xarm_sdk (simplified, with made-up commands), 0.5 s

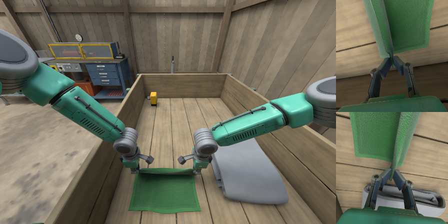R 412 -131 673, 5 0 -100, 100 0 5, 5. L 413 154 672, 4 0 -100, -100 0 -4, 6. Base. Camera 131 0 1212, 82 1 -58, 1 -100 0
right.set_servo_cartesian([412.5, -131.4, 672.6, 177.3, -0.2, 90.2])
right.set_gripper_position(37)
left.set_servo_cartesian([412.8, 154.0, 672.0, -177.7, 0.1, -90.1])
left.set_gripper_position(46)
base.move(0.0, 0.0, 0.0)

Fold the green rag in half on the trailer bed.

right.set_servo_cartesian([341.9, -130.2, 628.8, 173.8, -0.2, 90.1])
right.set_gripper_position(19)
left.set_servo_cartesian([343.7, 154.9, 629.4, -173.9, 0.2, -90.3])
left.set_gripper_position(39)
base.move(0.0, -0.1, 0.0)
